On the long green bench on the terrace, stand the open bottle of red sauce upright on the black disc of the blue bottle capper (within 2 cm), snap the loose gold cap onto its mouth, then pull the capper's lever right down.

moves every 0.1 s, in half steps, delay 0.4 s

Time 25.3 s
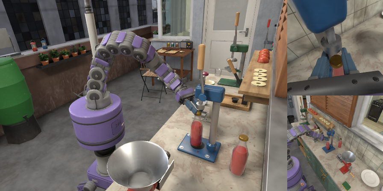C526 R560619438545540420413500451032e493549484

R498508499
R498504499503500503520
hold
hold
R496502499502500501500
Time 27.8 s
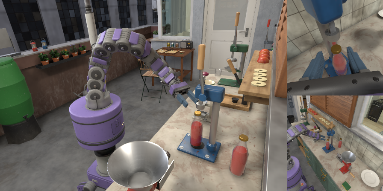C526 R553612452544541420413500451047e487542490

R486396481510490507500e434438479
R488396472513488509494
R487400468513488511500
R489398468513488511494
R489400468513486511500
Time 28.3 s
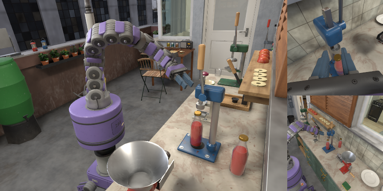C526 R550586453546547425415499447031e471525489

R489400468513486511493
R489400468513488511500
R488406470514488513497e498458501
R491416476511488511500e506454515
R492422479508490508500e517462522
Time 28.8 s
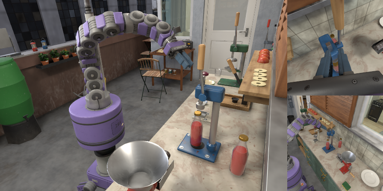C526 R547558444549562439422499437011e458514479

R495434481506492507494e525472522
R502454485504494505500e531484520
R508472485503496503500
R508480483502498501500
R506482486503498503500
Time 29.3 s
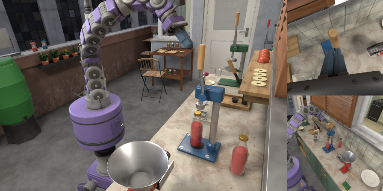C526 R545536437548573452429500429000e460504482

R506480484503498503500e553506520
R510482485501498502500
R515492481501498502500e573526515
R528502475e579536501
R539516468e576540481
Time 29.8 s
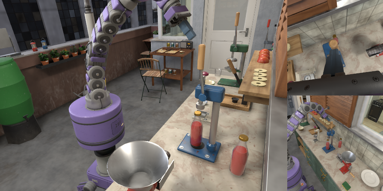C526 R548530432548576456432501427000e471504487

R544524463500500500500e561538466
R544532463e549536459
R536536465e533532464
R521534478e515518479
R508520492e502508493
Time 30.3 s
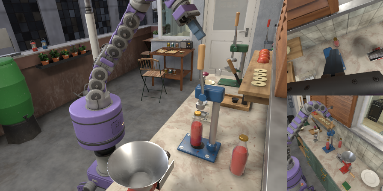C526 R557532425547577457433500426000e489513485

R499506498e501504496
Re503504497
hold
hold
R496498501
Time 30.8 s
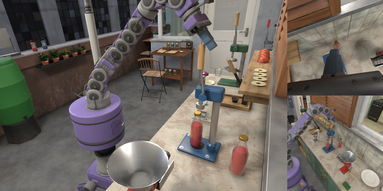C526 R563540420547577457433500426000e493517480

hold
R483498507
R471498514499498498500
R460496522497496497500
R458502526
R456506527499496498500
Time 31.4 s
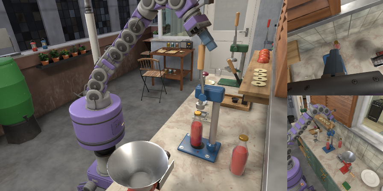C526 R563540420547577457432500426000e490515480

R456506527499494496500
R448512531497496497500e420488487
R443518535497494497500
R442524539497492497500
R434534539497494497500e410508482
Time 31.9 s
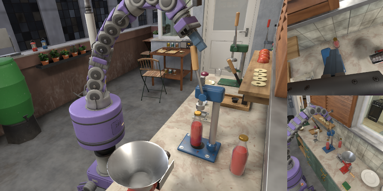C526 R553542426550575457435500424000e468506479

R431544544497492497500e407520478
R435554543496490495500e414522489
R439564540496490495500e423522501
R446572536498492494500e436522510
R451576532499492496500e450520516
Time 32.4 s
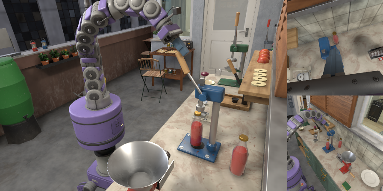C526 R538549437556571457439500420000e442507475

R459572524497496497500
R469564517499498496500
R479554512
R483540507500500500500
R488526501
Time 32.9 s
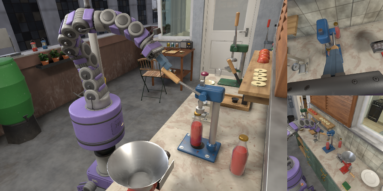C526 R524568447564566459446500416000e426511481

R492518502
R494516500
hold
hold
R494524500
